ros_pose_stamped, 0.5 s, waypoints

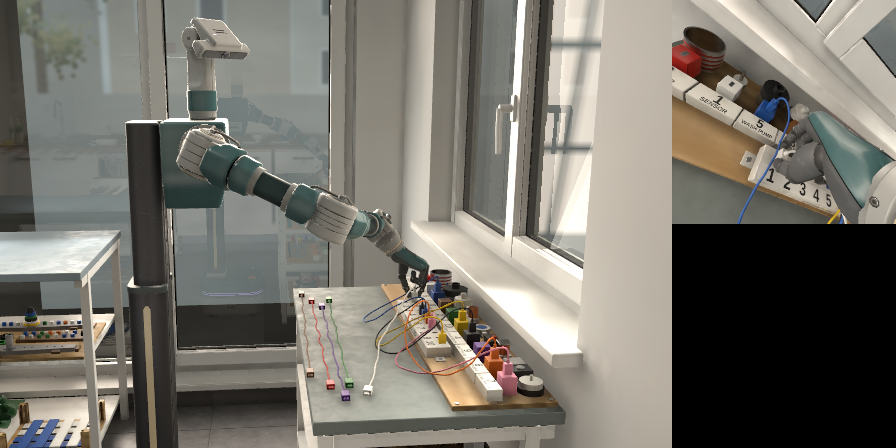R 613 -5 865, 2 0 -100, 100 -9 2, 4, tips 14 34 124, 16 60 125, 7 45 62, -10 43 56, -22 42 51. Base. Camera 187 -1806 1434, 11 97 -20, 99 -11 1
pose: {position: {x: 0.6125, y: -0.0048, z: 0.8645}, orientation: {x: 0.739, y: 0.674, z: 0.008, w: 0.009}}
gripper: {position: 0.0037}
thumb: {thumb_x: 0.0139, thumb_y: 0.0341, thumb_z: 0.1241}
index: {index_x: 0.0155, index_y: 0.0602, index_z: 0.1250}
middle: {middle_x: 0.0065, middle_y: 0.0455, middle_z: 0.0623}
ring: {ring_x: -0.0098, ring_y: 0.0435, ring_z: 0.0556}
little: {little_x: -0.0220, little_y: 0.0417, little_z: 0.0508}
base: {forward: 0.0000, left: 0.0000, turn_left: 0.000}

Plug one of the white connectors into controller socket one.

pose: {position: {x: 0.6110, y: -0.0070, z: 0.8593}, orientation: {x: 0.727, y: 0.686, z: 0.005, w: 0.011}}
gripper: {position: 0.0000}
thumb: {thumb_x: 0.0169, thumb_y: 0.0529, thumb_z: 0.1180}
index: {index_x: 0.0184, index_y: 0.0423, index_z: 0.1184}
middle: {middle_x: 0.0065, middle_y: 0.0455, middle_z: 0.0625}
ring: {ring_x: -0.0099, ring_y: 0.0437, ring_z: 0.0552}
little: {little_x: -0.0217, little_y: 0.0417, little_z: 0.0508}
